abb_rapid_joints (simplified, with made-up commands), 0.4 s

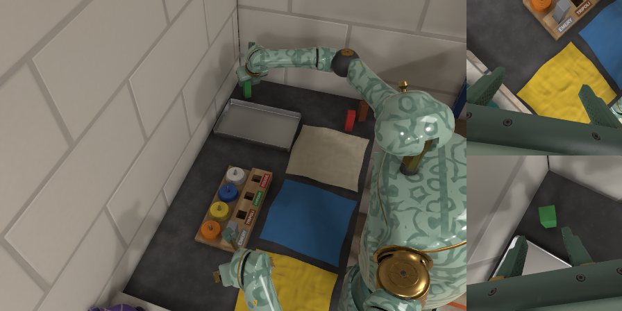R joints 104 58 -92 69 90 -92 97, 644 -548 918, 29 -42 -86, -82 -58 0, 52. L joints 93 71 -58 123 134 -102 25, 460 251 1009, 22 -37 -90, -87 -50 -1, 110. Torso joints 223. Base. Camera 310 679 1987, 21 -61 -77, -96 -26 -5
T_ROB_R: MoveAbsJ [104.4,57.6,-92.3,69.0,89.9,-92.0,96.9], v10, fine, tool0;
T_ROB_R: g_MoveTo 51.8;
T_ROB_L: MoveAbsJ [92.5,70.5,-57.6,123.3,133.9,-102.3,25.5], v10, fine, tool0;
T_ROB_L: g_MoveTo 110.0;
Set_torso [222.9];
Set_base [0.0,0.0,0.0];

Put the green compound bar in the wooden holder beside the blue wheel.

T_ROB_R: MoveAbsJ [103.1,55.1,-91.5,60.3,87.8,-88.9,93.7], v100, fine, tool0;
